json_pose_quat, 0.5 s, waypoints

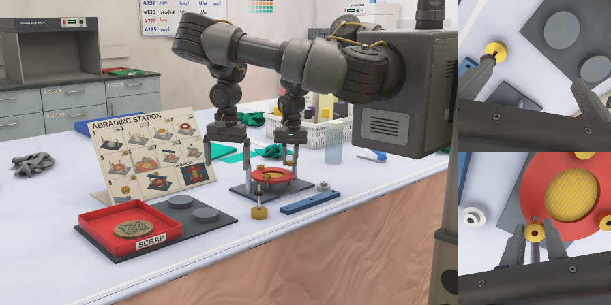R 553 -95 98, 0 0 -100, 78 63 0, 26. L 519 234 172, 0 0 -100, 90 44 0, 110. Base. Camera -500 1137 596, 72 -64 -28, -67 -74 -2
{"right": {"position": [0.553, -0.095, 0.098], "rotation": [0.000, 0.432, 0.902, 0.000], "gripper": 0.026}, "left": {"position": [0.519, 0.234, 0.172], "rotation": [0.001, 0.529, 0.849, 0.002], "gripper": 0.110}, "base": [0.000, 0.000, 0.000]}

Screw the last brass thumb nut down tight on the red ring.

{"right": {"position": [0.555, -0.096, 0.086], "rotation": [0.000, 0.333, 0.943, 0.000], "gripper": 0.014}, "left": {"position": [0.519, 0.233, 0.172], "rotation": [0.000, 0.529, 0.849, 0.002]}}
